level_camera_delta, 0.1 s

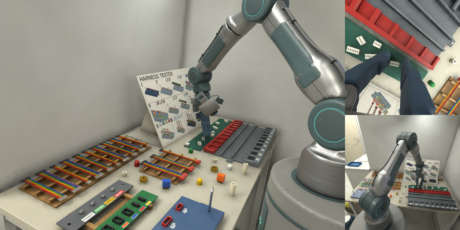R 183 424 1075, 22 97 -14, -18 -10 -98, 31. Base. Camera 466, 3 31 95, 100 -8 0

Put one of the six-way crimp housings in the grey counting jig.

R500503500500499500500 B500500500
